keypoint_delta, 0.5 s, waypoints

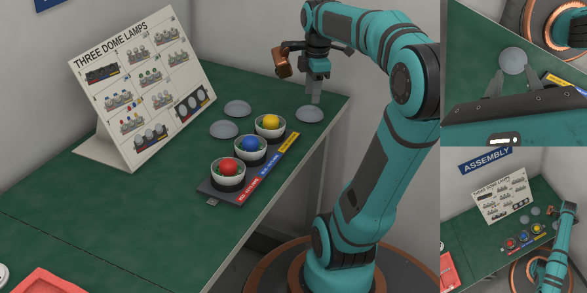R 252 739 1328, 0 100 0, 17 0 -99, 45. Camera 1612, 0 57 82, 100 0 0

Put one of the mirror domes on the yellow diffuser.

R501523501489501540505501459
